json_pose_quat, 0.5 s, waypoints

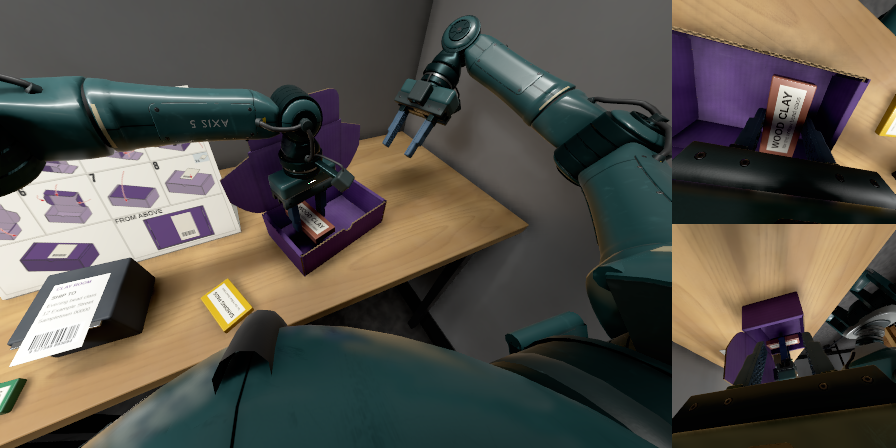R 498 -279 158, -26 58 -77, -92 -39 2, 50. L 432 -60 64, 0 0 -100, -41 91 0, 50. Base. Head -16 48. Camera 105 -22 400, 65 -19 -74, -28 -96 0
{"right": {"position": [0.498, -0.279, 0.158], "rotation": [0.180, -0.783, 0.520, 0.288], "gripper": 0.050}, "left": {"position": [0.432, -0.060, 0.064], "rotation": [0.000, -0.211, 0.978, -0.002], "gripper": 0.050}, "base": [0.000, 0.000, 0.000], "head": [-0.286, 0.831]}

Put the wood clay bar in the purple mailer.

{"right": {"position": [0.498, -0.279, 0.157]}, "left": {"position": [0.432, -0.061, 0.021], "rotation": [0.001, -0.211, 0.978, -0.003], "gripper": 0.065}, "base": [0.000, 0.000, 0.001]}
